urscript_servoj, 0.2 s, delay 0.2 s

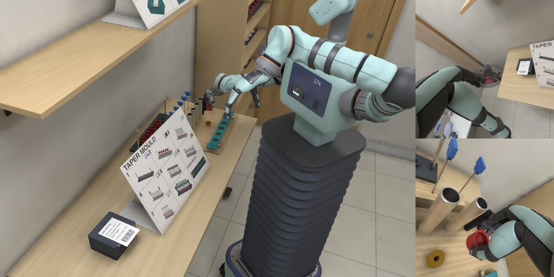R joints -39 27 22 124 35 -105 115, 119 -548 96, 0 0 -100, -6 -100 0, 26, tips 12 18 105, 18 56 106, 3 57 105. L joints 123 64 -86 108 122 -95 101, 439 113 551, 0 0 -100, -100 0 0, 81, tips 13 10 103, 18 -89 104, 3 -90 105. Torso joints 430. Base. Camera 949 743 1067, -43 -67 -61, -86 51 5
servoj([-0.6760, 0.4759, 0.3887, 2.1618, 0.6036, -1.8391, 2.0057]) # right
rq_move(174) # right
set_thumb([0.012, 0.018, 0.105]) # right
set_index([0.018, 0.056, 0.106]) # right
set_middle([0.003, 0.057, 0.105]) # right
servoj([2.1413, 1.1139, -1.4936, 1.8932, 2.1251, -1.6664, 1.7541]) # left
rq_move(0) # left
set_thumb([0.013, 0.010, 0.103]) # left
set_index([0.018, -0.089, 0.104]) # left
set_middle([0.003, -0.090, 0.105]) # left
set_torso([0.430])
set_base([0.000, 0.000, 0.0000])

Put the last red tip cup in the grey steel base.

servoj([-0.5876, 0.5277, 0.6204, 2.3416, 0.9803, -2.2346, 2.0208]) # right
rq_move(220) # right
set_thumb([0.013, 0.033, 0.102]) # right
set_index([0.018, 0.044, 0.103]) # right
set_middle([0.003, 0.053, 0.104]) # right
servoj([2.1412, 1.1130, -1.4936, 1.8924, 2.1249, -1.6663, 1.7540]) # left
set_base([0.000, 0.000, 0.0002])
